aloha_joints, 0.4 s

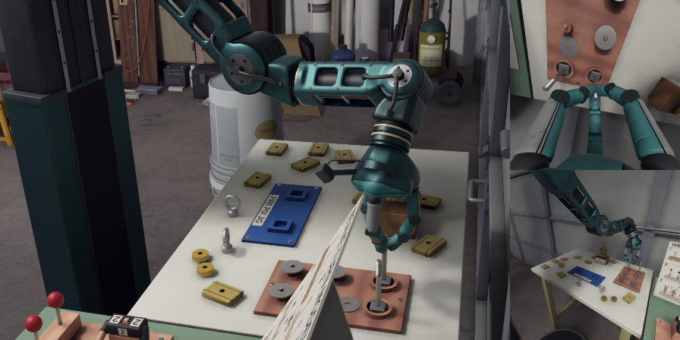R joints 1 41 55 -40 -96 -92, 590 -80 88, 0 0 -100, 5 100 0, 2, tips 0 -8 152, 8 5 152, -9 5 152. Torso joints 729. Base. Camera 904 -974 647, -47 78 -42, 87 50 -5
[0.018, 0.713, 0.957, -0.701, -1.667, -1.613, 0.01, 0.000, -0.008, 0.152, 0.008, 0.005, 0.152, -0.009, 0.005, 0.152, 0.729, 0.000, 0.000, 0.000]

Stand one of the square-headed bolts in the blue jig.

[-0.011, 0.630, 1.231, -0.716, -1.777, -1.778, 0.00, 0.000, 0.003, 0.146, -0.006, -0.003, 0.143, 0.005, -0.003, 0.143, 0.729, 0.000, 0.000, 0.000]
